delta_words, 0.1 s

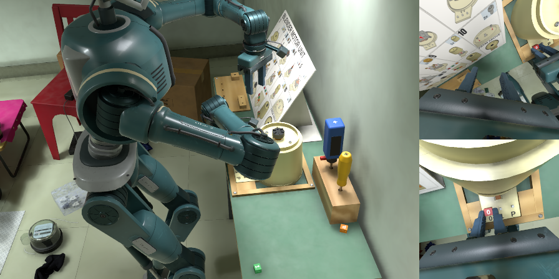R 26 906 1001, 30 95 1, 7 -1 -100, 17. L 88 755 1177, 0 100 0, -66 0 -75, 50. Base. Camera 1734, -4 63 77, 100 7 0

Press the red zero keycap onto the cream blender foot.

R down 4 tipaway 0 close 17 L up 1 B500500500
